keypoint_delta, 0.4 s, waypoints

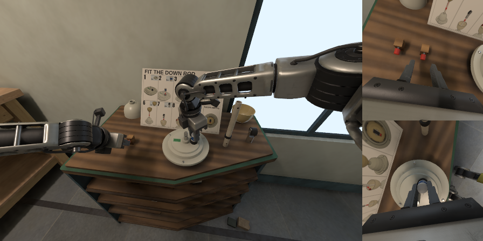R 52 352 353, 15 99 8, 47 0 -88, 23. L -240 383 345, 7 80 59, 99 0 -13, 40. Base. Head 3 38. Camera 465, 0 62 79, 100 0 0

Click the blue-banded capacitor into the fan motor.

R500512500504500492495500509 L500500500 B500500500 E500500
